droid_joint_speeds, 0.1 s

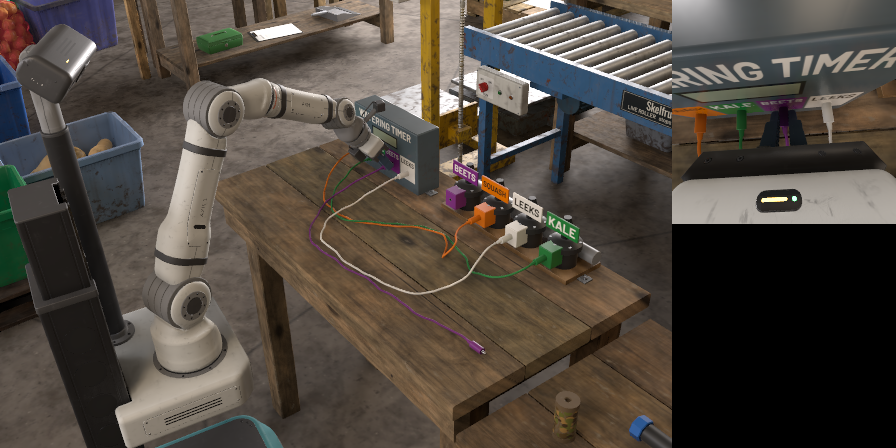R joints -21 20 98 -19 27 28, 674 202 900, 59 7 -80, 12 -99 0, 12. Torso joints 289. Base. Camera -128 -1329 1834, 33 77 -54, 90 -43 -7

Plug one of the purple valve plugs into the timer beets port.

[0.01, 0.06, -0.09, 0.04, 0.03, -0.05, 1.00, 0.000, 0.000, 0.000, 0.00]
